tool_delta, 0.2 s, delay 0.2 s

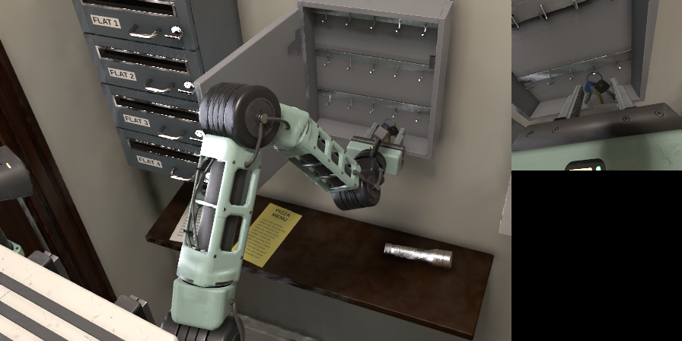R 184 944 1085, 41 14 90, 91 0 -42, 50. Camera 2272, -8 69 72, 99 12 0

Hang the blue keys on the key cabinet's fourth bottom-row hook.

R495499517500500500497
